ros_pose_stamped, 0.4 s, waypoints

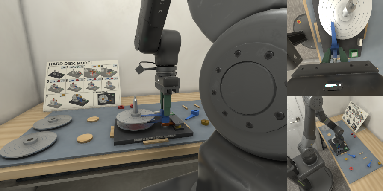R 401 -52 88, 0 1 -100, 99 -17 -1, 26. Base. Camera -23 175 261, 92 -32 -24, -34 -94 -3
pose: {position: {x: 0.4010, y: -0.0521, z: 0.0877}, orientation: {x: -0.765, y: -0.644, z: 0.000, w: 0.004}}
gripper: {position: 0.0256}
base: {forward: 0.0000, left: 0.0000, turn_left: 0.000}

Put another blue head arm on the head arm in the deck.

pose: {position: {x: 0.4015, y: -0.0521, z: 0.0870}, orientation: {x: -0.765, y: -0.644, z: -0.002, w: -0.001}}
gripper: {position: 0.0476}
base: {forward: -0.0001, left: 0.0000, turn_left: 0.000}
